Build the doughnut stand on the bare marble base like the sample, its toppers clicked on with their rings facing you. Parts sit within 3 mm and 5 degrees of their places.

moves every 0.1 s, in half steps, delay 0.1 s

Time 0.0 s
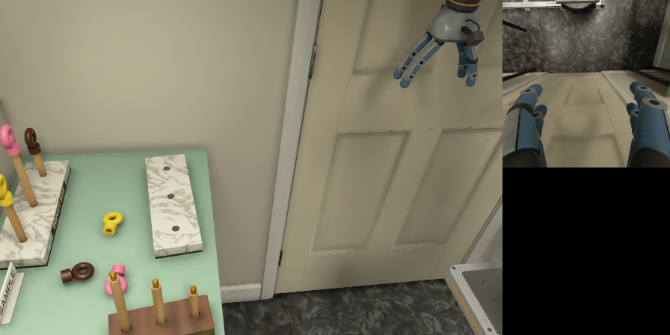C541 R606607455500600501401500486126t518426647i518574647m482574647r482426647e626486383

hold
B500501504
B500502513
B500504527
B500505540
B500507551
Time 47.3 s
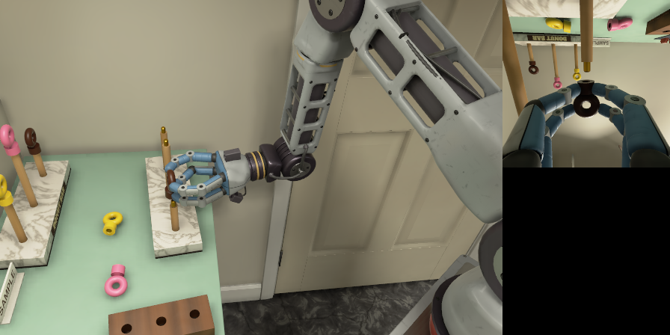C541 R473647404405508469531501405013t519486643i518515644m482525645r482475646e543549407

R502504498499504494500
R502508496499504494500
R500510498
R500510500
R500510500
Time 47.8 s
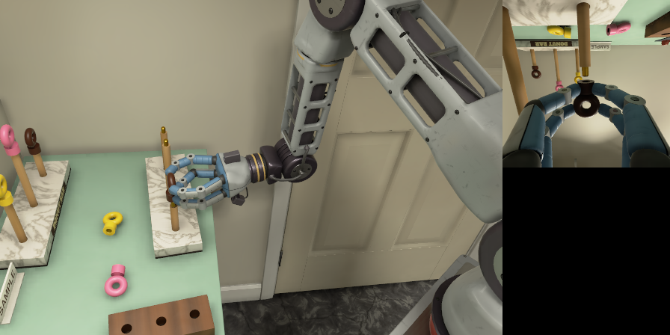C541 R473649403405511471529499404013t519486643i518515644m482525645r482475646e543549406

R500510500
R500512500
R500512500
R500510500
R500510500
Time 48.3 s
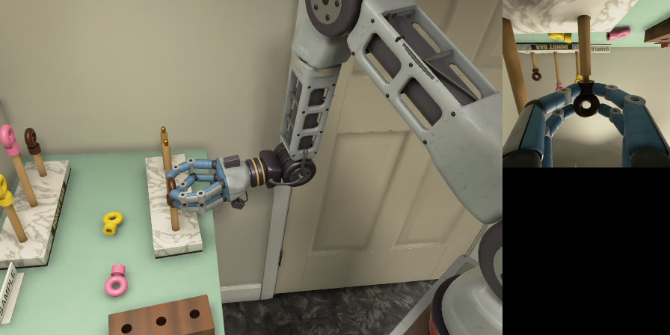C541 R473652403405511471529499404013t519486643i518515644m482525645r482475646e542552407

R500510500t499532481i500451459
R500510500
R500510500
R500512500
R500516500
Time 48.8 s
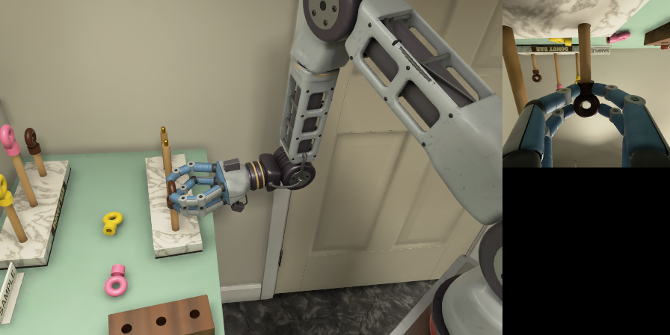C541 R473654403405510471529499404013t518486643i518515644m482525645r482475646e541554408

R500520500
R500522498t501535475i500450457m500442455r500558454
R500524498
hold
hold
R500514498
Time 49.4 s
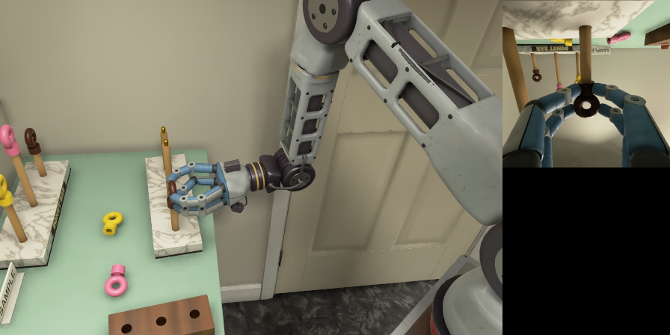C541 R473654404405509471529499404013t519486642i518515644m482525645r482475646e541555408

R500506496t499527484i500458471m500451471r500549470
R498498496t500510496i500483493m500480494r500520494
R498494498t500499500i500500501m500500501r500500501
R500494500
Rt500500499i500500499m500500499r500500499
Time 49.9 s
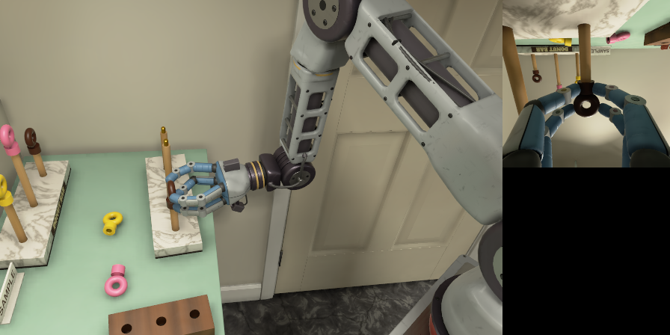C541 R473654403405511471529499404016t519485643i518516645m482527646r482474647e541553408

Rt500500499i500500499m500500499
Rt500498500i500502499m500502499r500499499
Rt500491502i500509501m500506500r500494500
Rt500488503i500514501m500506500r500493500
Ri500511501m500504500r500496500
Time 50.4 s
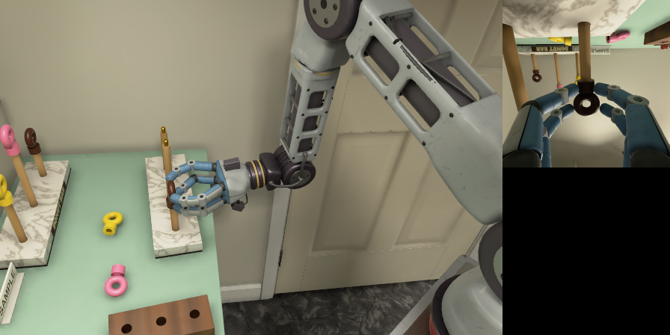C541 R473653403405511471529499404024t519480643i518520645m482530646r482471646e542553408

Rt499494502i500506501m500500501r500499500
Rm500498500r500502500
Rm500497500
hold
hold
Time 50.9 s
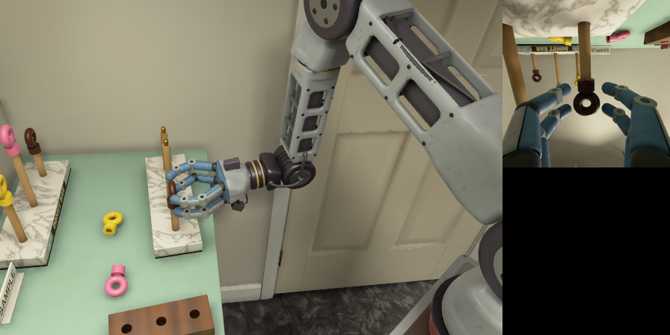C541 R473653403405511471529499404046t518470647i518531646m482532646r482468646e542553408

hold
hold
R514498504t500497500i500502500m500502500r500498500
R529494509t500494500i500505500m500506500r500495500
R541484513502498498500i500506500r500495500
R541474515506494497500i500504500
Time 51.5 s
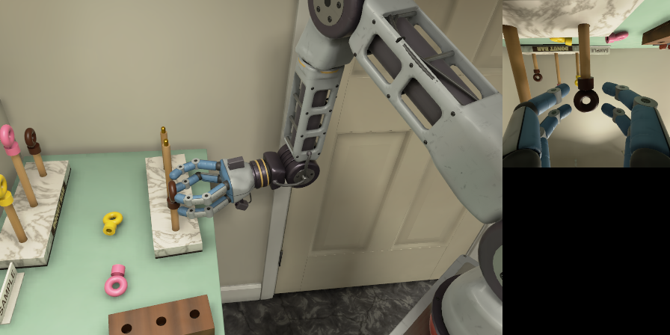C541 R476653404405511471529499404050t518467647i518533646m482533646r482467646e544552409

R513452511515486490500
R479434508524476483500
R461434506531468477500
R457446507535464474500
R451456507537462474500
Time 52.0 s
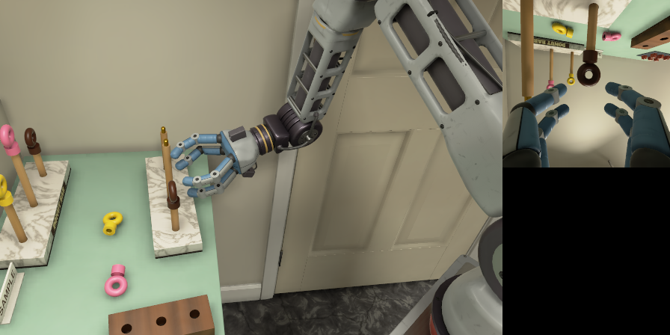C541 R477640407413528459545510411057t518464647i518537646m482537646r482464646e549535402

R447464506537464474500
R443474506537464474500
R441480506539464474500
R437490507539462474500
R437498505537462472500
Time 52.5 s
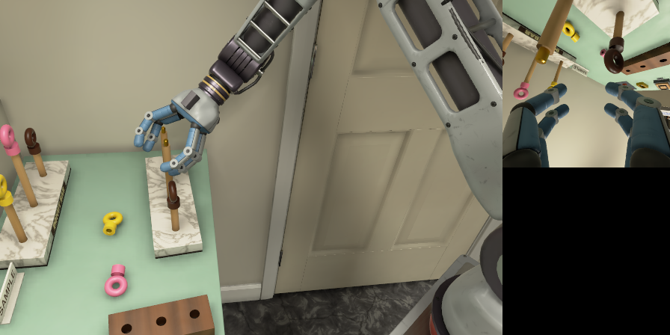C541 R464632408438560449573522436057t518464647i518537646m482537646r482464646e542525388

R439510503537464472500
R443516504537464474500
R447528504537464474500
R451538503539464474500
R454550501537464476500
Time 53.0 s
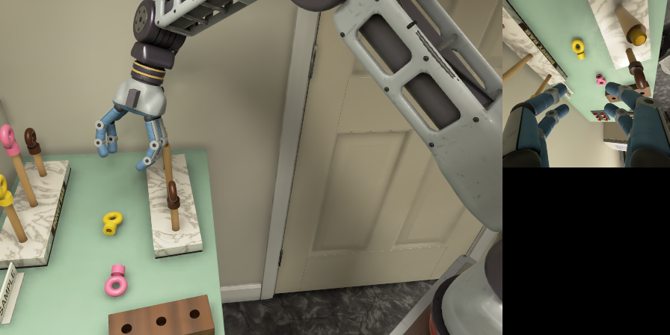C541 R448636410477590462596516477057t518464647i518537646m482537646r482464646e526533381

R458564501533466477500
R460586502526476483500
R464598500517486490500
R474598501509494495500
R484586500
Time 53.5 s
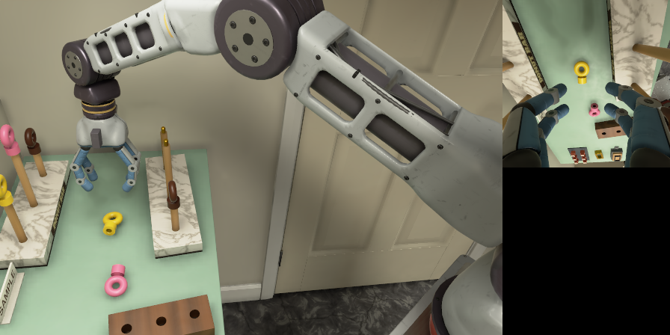C541 R436656411501599485600500505057t518464647i518537646m482537646r482464646e510554376

R492566497
R498544496
R500520496
hold
R500500500
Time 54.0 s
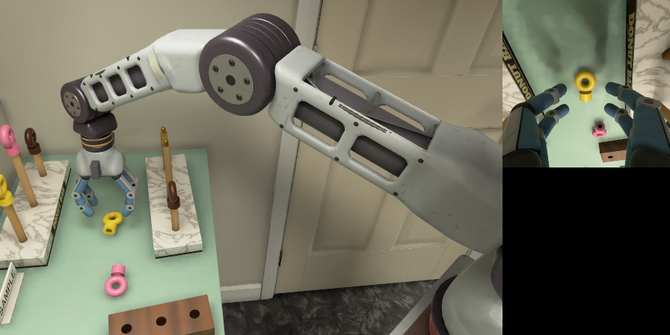C541 R434671410502599486600499506057t518464647i518537646m482537646r482464646e506565376

hold
hold
R500514498
R500530498t500502500i500498500m500498500r500501500
R498540496500500502500i500497500m500497500r500503500
R501540494t500506499i500491499m500491499r500509499
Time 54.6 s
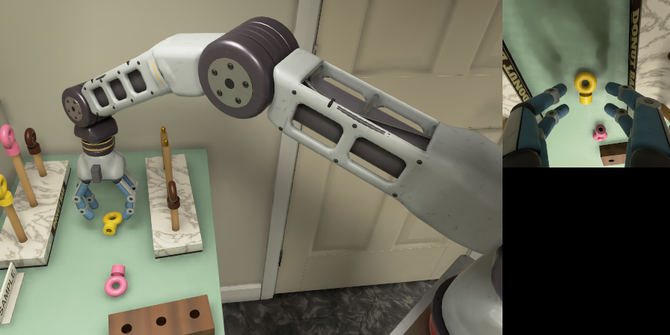C541 R434673410501599486600500506057t518464647i518537646m482537646r482464646e506567376

R500532496t500502500i500498500m500498500r500502500
R500522498
R500512498t500504500i500495500m500495500r500505500
Rt500501500i500499500m500499500r500501500
Rt500503500i500496500m500496500r500504500
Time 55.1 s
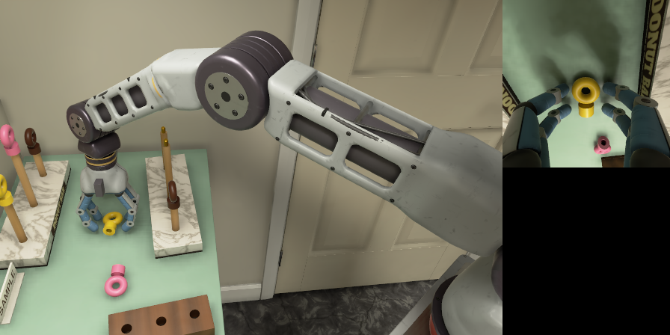C541 R434682409500599486600500506047t518468646i518532646m482532646r482468646e505571377

Ri500499500m500499500r500501500
Rt500505500i500496500m500496500r500504500
Rt500507500i500493500m500493500r500507500
Rt501500500i500498500m500490500r500510500
Rt500499500i500501500m500489501r500511501
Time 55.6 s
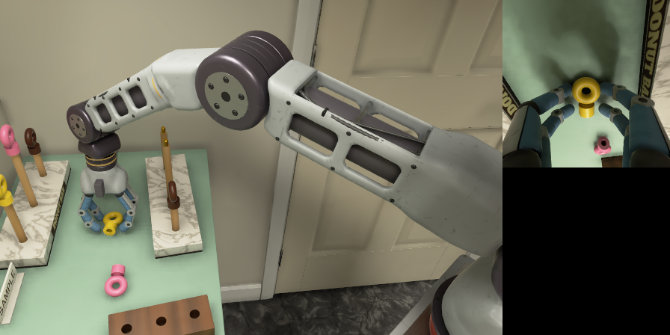C541 R434682409500599486600500506039t518473647i518528647m482526646r482474646e505571377

Rt500502499i500498499m500498500r500502500
Rt500508498i500491498m500497498r500503498
Rt500511498i500486497m500492496r500508496
Rt500509498i500488497m500493497r500507497
Ri500488497
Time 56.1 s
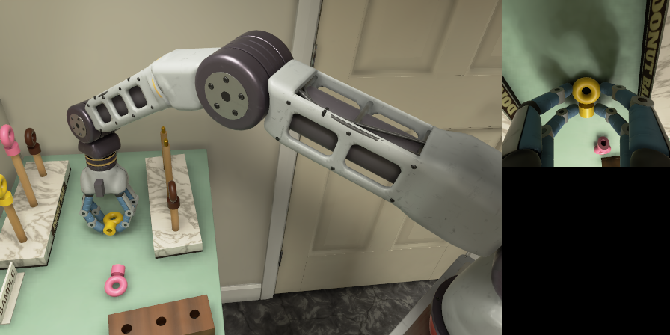C541 R435682409500599486600500506038t518473646i518528646m482520646r482481646e505571377

hold
hold
R500484502t500517494i500475491m500482492r500518493
R499466506t500529488i500459481m500466482r500533483
R501442510497494506500t500536482i500450471m500458473r500542473
R503428510493486511500
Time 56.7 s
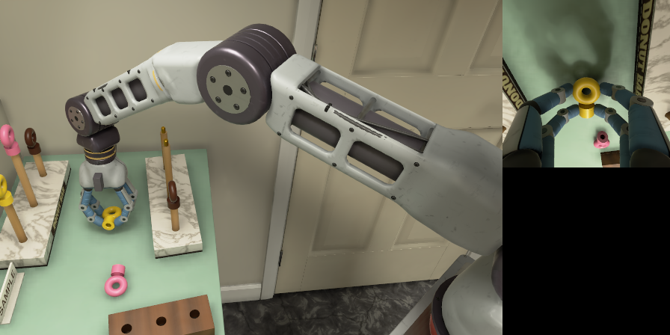C541 R434677410500599486600501506035t519475646i518526646m482517645r482483645e505569377

R505420513488472519500t500536482i500451471
R508428515483462524500t500538480i500449468m500459473r500541472
R510436515481458530500t500541476i500444461m500455467r500545466
R509444513482456534500t500545472i500441455m500451461r500549460
R511452513484456538500t499545471i500441453m500451460r500549459
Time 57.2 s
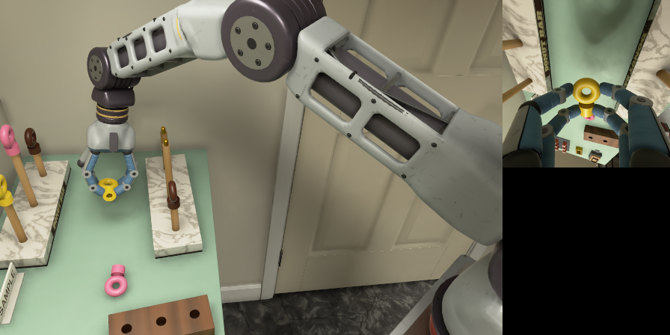C541 R436657413485594471591525534034t519476646i518526646m482515644r482485644e513556381

R510452515487458541500
R512456517491460543500
R512456519493460547500
R514458522496464550500
R515460524498468550500
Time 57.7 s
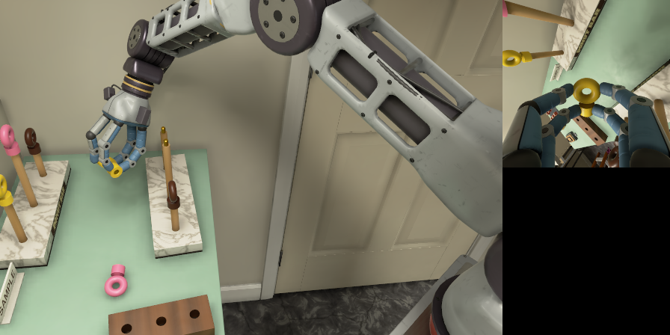C541 R438645416466582454559556558034t518476645i518526646m482515644r482485644e522550389

R517460526502470553500
R521466528506474555500
R523470531510478555500
R524478535512482556500
R526484539516486556500i500440452m500451461r500548461
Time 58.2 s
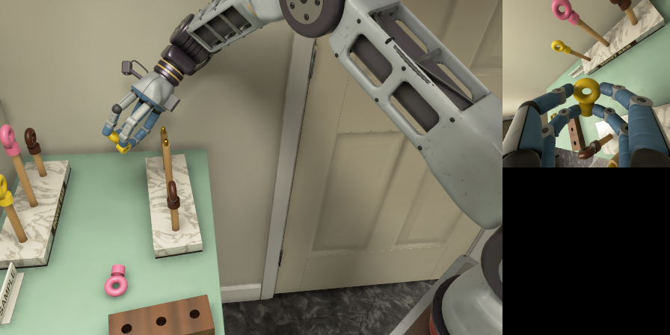C541 R443634425441559445504570571034t518476645i518526646m482515644r482485644e531547397

R528490541520490557500
R530498542522494555500
R530502542526498555500
R530502542528502553500
R530504542533506550500
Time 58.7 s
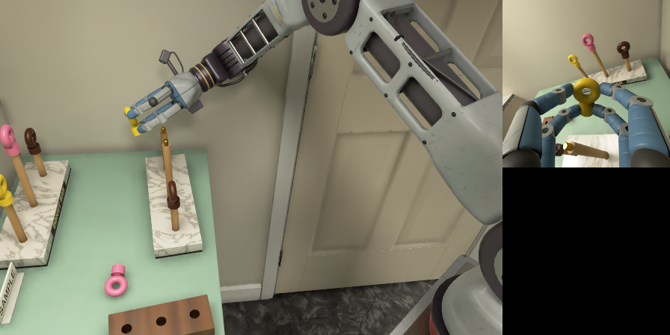C541 R450632436420534450468545583034t518476645i518526646m482515644r482485644e540550405

R531504546535510546500
R535504550536512542500
R537506550530514534500
R531512546525514525500
R519520528515510514500
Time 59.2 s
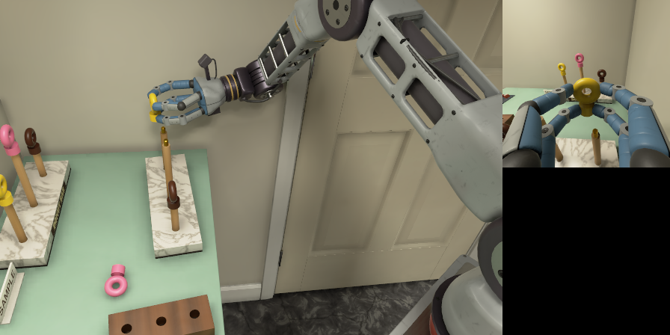C541 R459633450407513467467505594034t518476645i518526646m482515644r482485644e548555412

R507530511
R500520500
hold
hold
R500502500500500500500
Ri500441451m500452462r500548462
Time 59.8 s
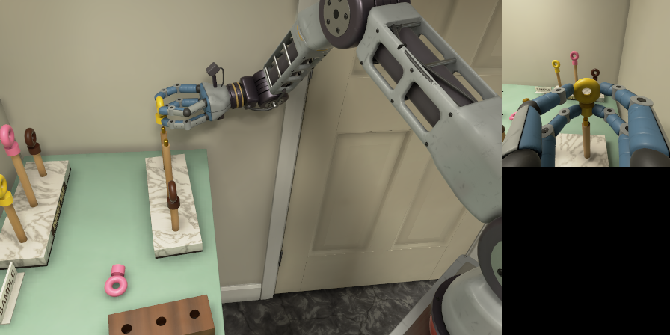C541 R460637452405511470470500595034t518476645i518526646m482515644r482485644e549560414

hold
hold
R500500500500502500500
R500502498502504500500
R502504496502506500500
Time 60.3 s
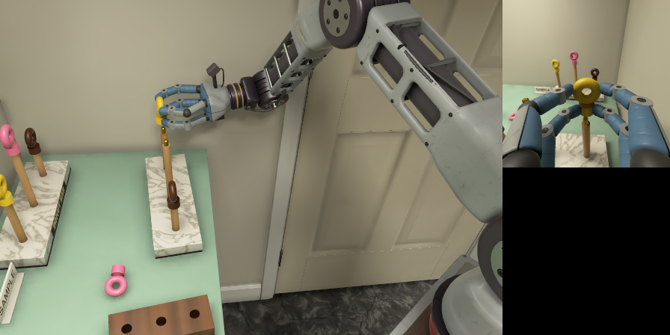C541 R461637452405511471471500596034t518476645i518526646m482515644r482485644e549559414

R505504494502506500500
R502506496502504500500
R500508498502502500500
R500510500
R500510500
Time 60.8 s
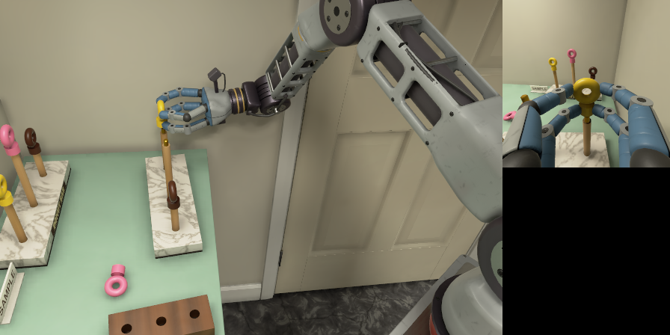C541 R461639451404511475474498597034t518476645i518526646m482515644r482485644e549558414

R500512502
R500512500t500545471m500452464r500547463
R500512500
R500510500
R500510500
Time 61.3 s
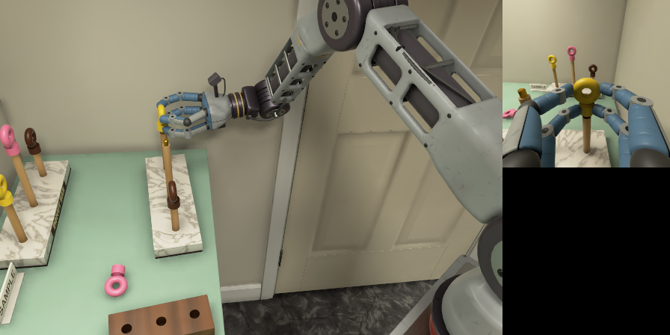C541 R461642451404511475474498597034t518476645i518526646m482515644r482485644e549561415

R500510500
R500512500
R500512500
R500512500i500441450
R500516500
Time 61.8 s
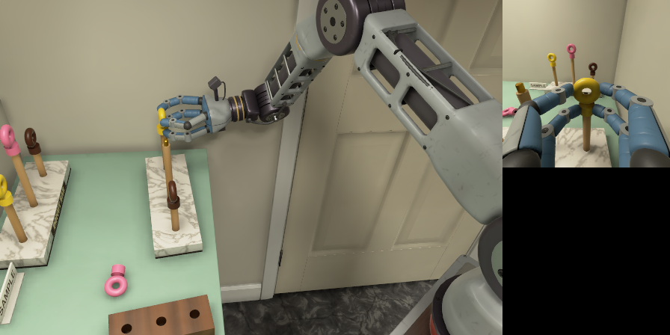C541 R461644452404511475474498597034t518476645i518526646m482515644r482485644e548563415

R500520500
R500524498
R500526498t500544473i500441455m500451458r500549458
hold
hold
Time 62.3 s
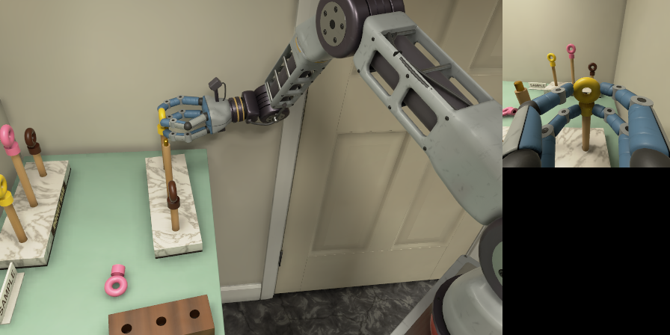C541 R461645452404510475474497597034t519476645i518526646m482515644r482485644e548564416

hold
R500516496
R500510496t499535482i500450470m500459472r500541471
R498504496t500513496i500480494m500484493r500516493
R498500496t500499500i500500501m500499500r500500501
Rm500500501
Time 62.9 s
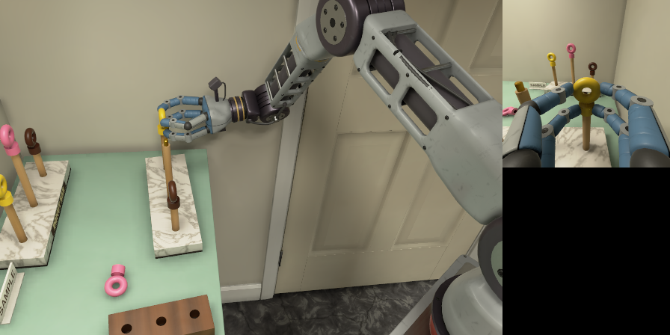C541 R461645452404511475474498597035t520476645i518527646m482515644r482485644e548563415

Ri500500499m500499500r500499500
Rt500500499i500500499m500500499
Rt500498500i500502499m500501499r500498499
Rt500495500i500504500m500507500r500492500
Rt499494501i500504500m500513501r500486501
Rt499496501i500502500m500511502r500489502
